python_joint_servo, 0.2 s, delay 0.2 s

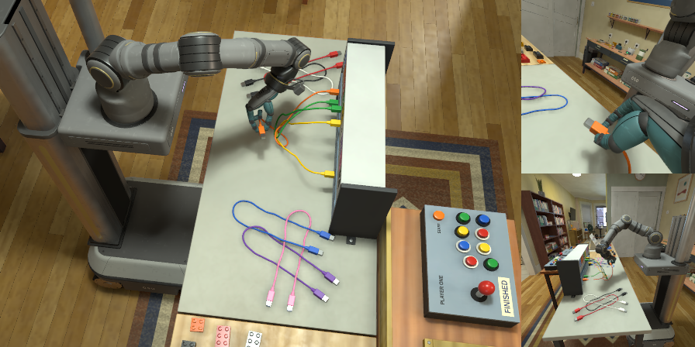R joints 20 59 50 94 128 -99 40, 396 7 118, 13 -41 -90, -95 -31 0, 5, tips 13 26 104, 13 50 106, 6 37 56. Torso joints 583. Base. Camera 491 -824 1262, -6 51 -86, 99 12 0
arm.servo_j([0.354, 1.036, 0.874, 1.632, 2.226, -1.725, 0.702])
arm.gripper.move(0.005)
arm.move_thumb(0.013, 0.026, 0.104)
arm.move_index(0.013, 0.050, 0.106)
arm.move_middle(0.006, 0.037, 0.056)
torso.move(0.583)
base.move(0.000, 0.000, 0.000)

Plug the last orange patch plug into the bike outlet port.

arm.servo_j([0.217, 0.978, 0.936, 1.612, 2.035, -1.767, 0.389])
arm.gripper.move(0.000)
arm.move_thumb(0.013, 0.031, 0.103)
arm.move_index(0.014, 0.045, 0.104)
arm.move_middle(0.005, 0.037, 0.055)
